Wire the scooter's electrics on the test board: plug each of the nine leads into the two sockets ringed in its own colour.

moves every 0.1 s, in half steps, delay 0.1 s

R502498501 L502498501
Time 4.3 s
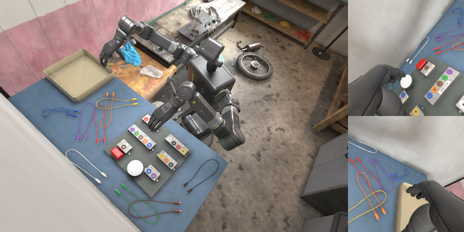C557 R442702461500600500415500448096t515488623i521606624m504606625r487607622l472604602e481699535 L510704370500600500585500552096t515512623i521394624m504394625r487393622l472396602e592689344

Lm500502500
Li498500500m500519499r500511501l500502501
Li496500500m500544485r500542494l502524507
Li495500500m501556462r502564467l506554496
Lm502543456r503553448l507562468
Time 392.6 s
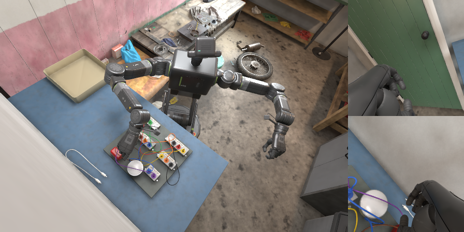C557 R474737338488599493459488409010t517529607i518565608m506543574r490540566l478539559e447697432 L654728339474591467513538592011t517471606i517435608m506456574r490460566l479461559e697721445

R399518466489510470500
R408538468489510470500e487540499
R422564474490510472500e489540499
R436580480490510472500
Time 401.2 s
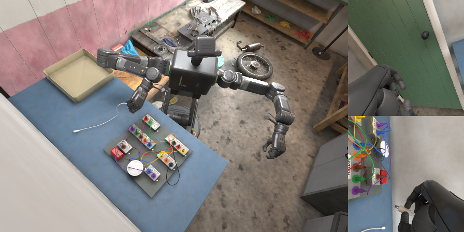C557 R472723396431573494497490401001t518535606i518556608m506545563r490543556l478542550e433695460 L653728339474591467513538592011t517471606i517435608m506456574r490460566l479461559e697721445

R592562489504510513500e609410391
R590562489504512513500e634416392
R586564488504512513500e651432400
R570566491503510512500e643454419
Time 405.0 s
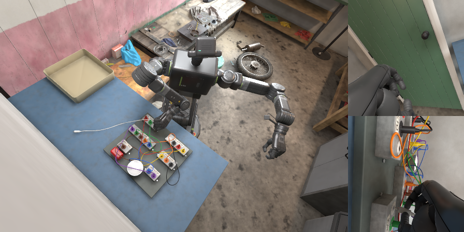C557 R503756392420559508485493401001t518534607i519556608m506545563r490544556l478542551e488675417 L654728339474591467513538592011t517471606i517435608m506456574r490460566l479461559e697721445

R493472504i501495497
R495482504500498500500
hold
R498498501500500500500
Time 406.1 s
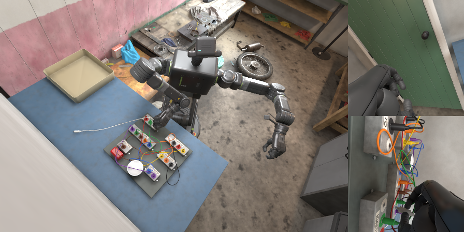C557 R502751393419558508485493401001t518534607i518556608m506545563r490544556l478542551e485672420 L654728339474591467513538592011t517471606i517435608m506456574r490460566l479461559e697721445

R492518502
R494524502e511508489
R496522501e511510489
R499514502
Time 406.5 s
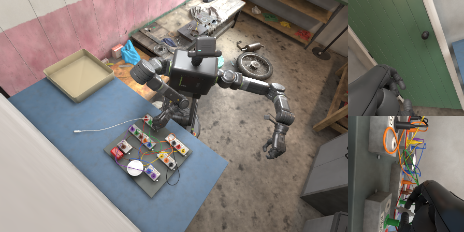C557 R501754392419558508485493401001t518534607i518556608m506545563r490544556l478542551e486674419 L654728339474591467513538592011t517471606i517435608m506456574r490460566l479461559e697721445

R499510502
R499508502
R501506502
R504504501
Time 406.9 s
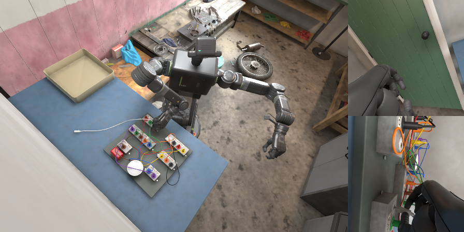C557 R501757392419558508485493401001t518534606i518556608m506545563r490544556l478542551e487676417 L654728339474591467513538592011t517471606i517435608m506456574r490460566l479461559e697721445

R508504500i501494497
R511502501t501507497i502493496
R511500501i502492495
R505500503t501509496i502491494
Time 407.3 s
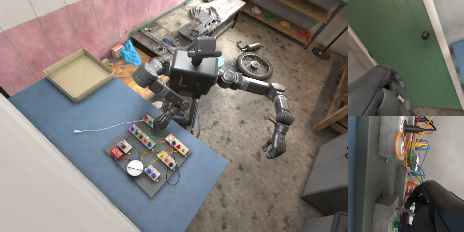C557 R503758392419558508485493401001t517534606i519556609m506545563r490544556l478542551e488676416 L654728339474591467513538592011t517471606i517435608m506456574r490460566l479461559e697721445

R497500503t501508497i501492495
R495500504t501504498i500494497l500500499
hold
Rl501500500
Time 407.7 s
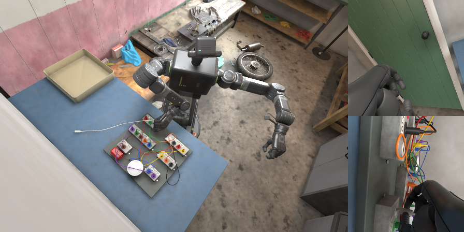C557 R503758392419558508485493401001t517535606i519556608m506545563r490544556l478542551e489677416 L654728339474591467513538592011t517471606i517435608m506456574r490460566l479461559e697721445

Rt501505498i501495497
hold
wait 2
Rt501506497i501494496m500500501r500499501
R497502503t502511495i502490494m500499502l500500501
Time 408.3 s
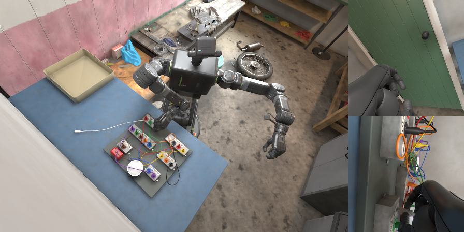C557 R503758392419558508485493401002t517534606i518556608m506545563r490544556l478542551e489677416 L654728339474591467513538592011t517471606i517435608m506456574r490460566l479461559e697721445

R499506502t502514493i503487492m500500501
R498512501t502515492i503485490r500500499
R498516501t503518490i504483488
R498518501t504521488i505481486m500500499l500500499
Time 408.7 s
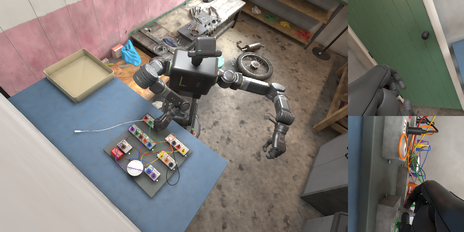C557 R503759392419558508485493401001t516535606i519556608m506545564r490543557l478542552e489677415 L654728339474590467513538592011t517471606i517435608m506456574r490460566l479461559e697721445

R498520501t505523486i505478483
R498520501t506525484i506477481
R498520501t507527481i507475478
R498522501
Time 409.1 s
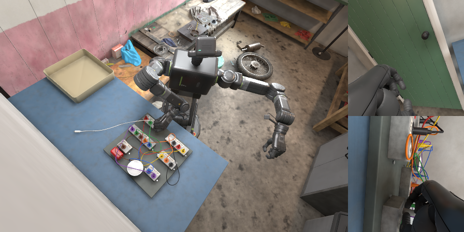C557 R503762392419558508485492401000t515535606i518557608m506545563r490543556l478542551e490679414 L654728339474590466513538592011t517471606i517435608m506456574r490460566l479461559e697721445

R496522501t507526482
Ri507474479
R496514501
R496506501
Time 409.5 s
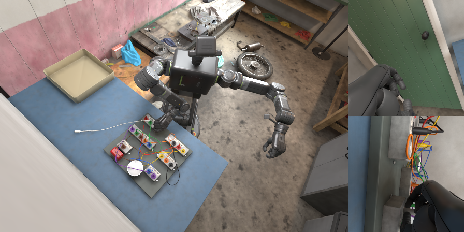C557 R503762392419558507485491402000t515536605i518558608m506545563r490543556l478542551e490680413 L654728340474590466513538592011t517471606i517435608m506456574r490460566l479461559e697721445

R496498501
R496490501
hold
R499492502t505526480
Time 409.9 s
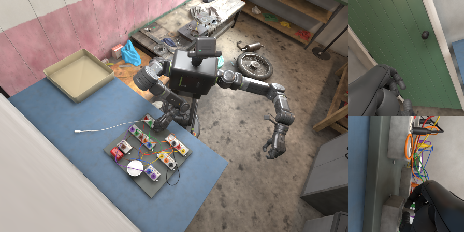C557 R503761392419558508485493401000t517536606i518557609m506545563r490543556l478542551e489679414 L654728339474591467513538592011t517471606i517435608m506456574r490460566l479461559e697721445

hold
hold
R499498502
hold
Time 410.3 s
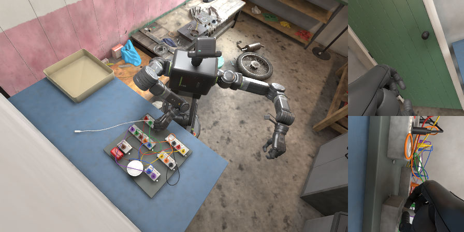C557 R503761392419558508485493401000t517536606i518557609m506545563r490543556l478542551e489679414 L654728339474590467513538592011t517471606i517435608m506456574r490460566l479461559e697721445

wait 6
Rt503519487i505480485
Rt500506497i501493497
Rt500499500i500501500
Rt500498500
Rt500498500i499503500
Rt500497500i500503500
Rt500494500i499507499m500499502r500499502l500499501
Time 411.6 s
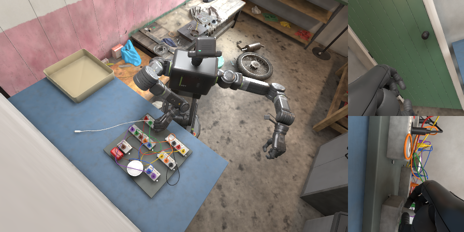C557 R503761392419558508485493401003t517534606i518559609m506545563r490543556l478542551e489679414 L654728339474591467513538592011t517471606i517435608m506456574r490460566l479461559e697721445

Rt500494500i499507499m500499506r500499504l500499504
Rt501497500i500505499l500499503
Ri500501499m500500506r500499506l501499505
Rm500500506
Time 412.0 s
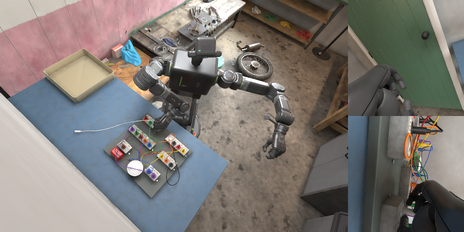C557 R503761392419558508485493401012t517528606i517566608m506544568r490542560l478540554e489679414 L654728339474591467513538592011t517471606i517435608m506456574r490460566l479461559e697721445

Rr499500503l500500503
R501494502r500500502l500500502
R513478501499500496500m500500502r500500502l500500502
R522456498498498492500
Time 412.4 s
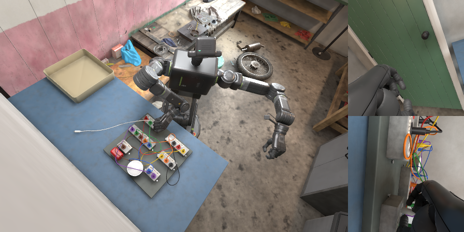C557 R504760392419558508485493401011t517529606i517565608m506544573r490541564l478540558e489679414 L654728339474591467513538592011t517471606i517435608m506456574r490460566l479461559e697721445

R527424499497498482500
R516402500497498474500r500499501e449436570
R484400500495500468500l501499501e416442592
R449416497495502466500
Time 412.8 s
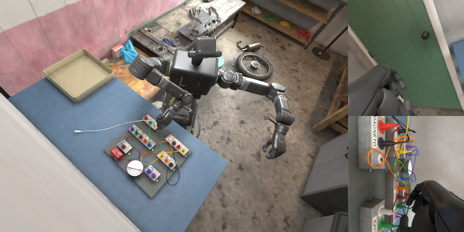C557 R508744391428570506485493401011t518529606i517565608m506543574r490540566l478540559e483670423 L654728339474590467513538592011t517471606i517435608m506456574r490460566l479461559e697721445

R413450495495506466500
R392482491495512468500
R381498491494518471500
R385500490492522473500
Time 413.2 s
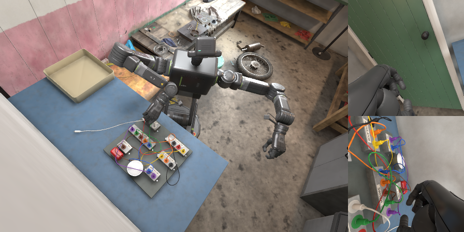C557 R491736390448585507478495403011t518529606i517565608m506543574r490540566l479539560e456671442 L653728339474590467513538592011t517471606i517435608m506456574r490460566l479461559e697721445

R394500492491526475500
R402500492492528477500e434574554
R409500494492532479500
R413500495491534482500
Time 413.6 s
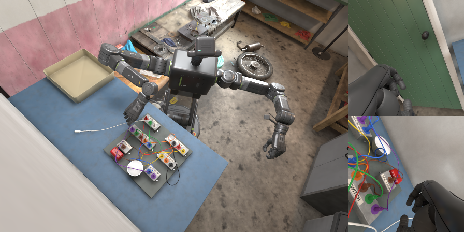C557 R469737387467594510458495409011t518529606i517565608m506543574r490540566l479539560e438686456 L654728339474590467513538592011t517471606i517435608m506456574r490460566l479461559e697721445

R422498495489534484500
R426500496490534486500
R432502496490534488500
R439504496490534488500
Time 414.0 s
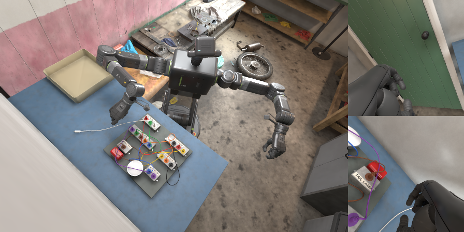C557 R454738386481598511436496423011t518529606i517565608m506543574r490540566l479539560e432695463 L654728339474591467513538592011t517471606i517435608m506456574r490460566l479461559e697721445

R441508498489536489500
R444510499489536491500e494512510
R448512498490536493500e497506505
R449512497488536493500e497506505
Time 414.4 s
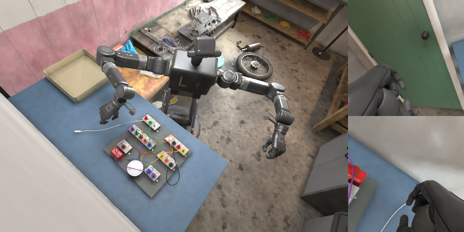C557 R442740385492599507418497443011t518529606i517565608m506543574r490540566l479539560e430699466 L653728339474591467513538592011t517471606i517435608m506456574r490460566l479461559e697721445

R452514499488536495500
R454514500488536495500
R456514500488536495500
R456514500489538497500
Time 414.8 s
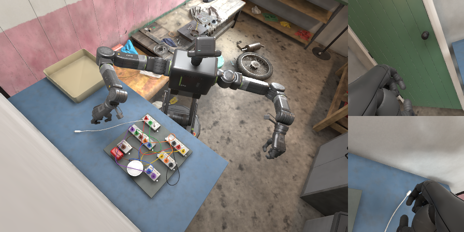C557 R432743384497600500406498466011t518529606i517565608m506543574r490540566l479539560e429701467 L653728339474591467513538592011t517471606i517435608m506456574r490460566l479461559e697721445

R456514500489538497500
R460514499489536499500
R460514499489536499500
R460512499489538499500
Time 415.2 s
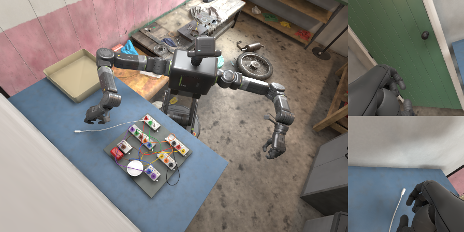C557 R423746383498600493400498494011t518529606i517565608m506543574r490540566l479539560e429702465 L653728339474591467513538592011t517471606i517435608m506456574r490460566l479461559e697721445

R463512500490538501500e504494486
R465512499488536503500
R465512499488536503500
R465512501490538501500
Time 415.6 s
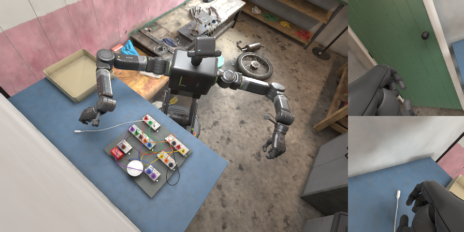C557 R416749382496599486402498518011t518529606i517565608m506543574r490540566l479539560e430702462 L653728339474591467513538592011t517471606i517435608m506456574r490460566l479461559e697721445

R465512499490538503500
R465512499491538505500
R466512499491536505500
R466512499491536505500
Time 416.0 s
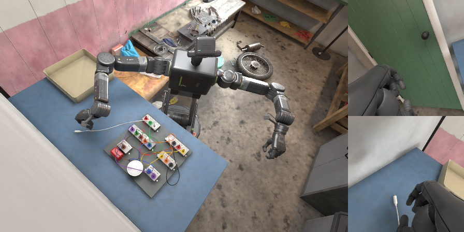C557 R407752381488597481412499548011t518529606i517565608m506543574r490540566l479539560e431703458 L653728339474591467513538592011t517471606i517435608m506456574r490460566l479461559e697721445

R469512500491538505500e512496468
R471512500491538507500
R473512499491538507500
R475516499493538506500
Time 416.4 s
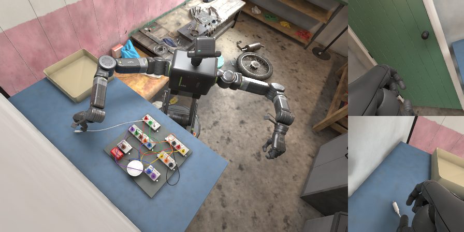C557 R400755380479595479428500570011t518529606i517565608m506543574r490540566l479539560e433703451 L653728339474591467513538592011t517471606i517435608m506456574r490460566l479461559e697722445

R479520500494538508500
R483522499494536508500
R487522499496530507500
R492520500497526505500
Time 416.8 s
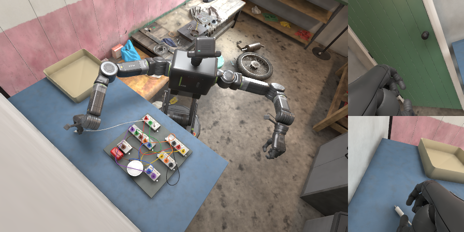C557 R395760380469593482450500587011t518529606i517565608m506543574r490540566l479539560e436705443 L653728339474591467513538592011t517471606i517435608m506456574r490460566l479461559e697721445

R494516502497518505500
R496512501497510503500
R498504501498504501500
R501500502500502500500
